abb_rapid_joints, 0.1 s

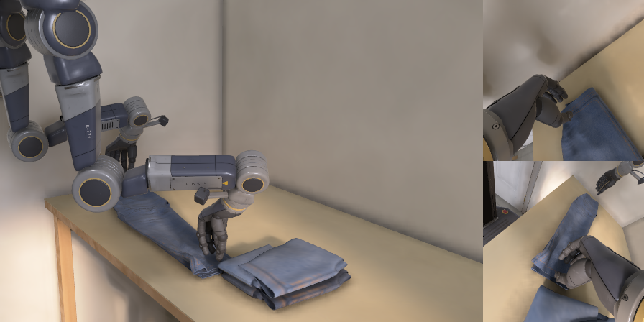R joints 0 14 33 78 24 -109 -117, 376 -252 42, 0 0 -100, 0 100 0, 26, tips 15 26 124, 21 68 125, 4 67 125, -13 68 122, -28 70 109. L joints 32 17 -41 84 -26 -101 92, 444 326 83, -1 0 -100, 0 -100 0, 29, tips 15 -25 125, 21 -69 125, 4 -68 126, -13 -69 122, -28 -71 109. Torso joints 683. Base. Camera -256 -1179 533, 59 77 -24, 80 -60 1
T_ROB_R: MoveAbsJ [0.4,14.5,33.4,78.2,24.5,-109.2,-117.3], vmax, fine, tool0;
T_ROB_R: g_MoveTo 26.3;
T_ROB_R: Set_thumb [14.7,26.3,124.4];
T_ROB_R: Set_index [21.5,67.8,125.3];
T_ROB_R: Set_middle [3.8,67.5,125.4];
T_ROB_R: Set_ring [-12.5,68.1,121.5];
T_ROB_R: Set_little [-28.1,69.7,109.1];
T_ROB_L: MoveAbsJ [32.2,17.4,-40.7,84.2,-25.9,-101.2,92.2], vmax, fine, tool0;
T_ROB_L: g_MoveTo 28.7;
T_ROB_L: Set_thumb [15.2,-24.9,124.7];
T_ROB_L: Set_index [20.9,-68.7,125.3];
T_ROB_L: Set_middle [4.1,-68.5,125.6];
T_ROB_L: Set_ring [-12.8,-68.8,121.9];
T_ROB_L: Set_little [-27.8,-70.9,109.1];
Set_torso [682.8];
Set_base [0.0,0.0,0.0];

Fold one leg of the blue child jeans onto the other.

T_ROB_R: MoveAbsJ [0.6,14.2,33.3,76.4,24.4,-107.5,-118.2], vmax, fine, tool0;
T_ROB_R: g_MoveTo 25.9;
T_ROB_R: Set_thumb [14.9,27.1,124.4];
T_ROB_R: Set_index [21.0,67.3,125.6];
T_ROB_R: Set_middle [3.8,67.0,125.5];
T_ROB_R: Set_ring [-12.5,67.5,121.4];
T_ROB_R: Set_little [-28.0,69.0,109.1];
T_ROB_L: Set_thumb [15.3,-24.8,124.7];
T_ROB_L: Set_index [20.9,-68.8,125.2];
T_ROB_L: Set_middle [4.2,-68.5,125.6];
T_ROB_L: Set_ring [-12.7,-68.9,121.9];
T_ROB_L: Set_little [-27.7,-71.0,109.1];
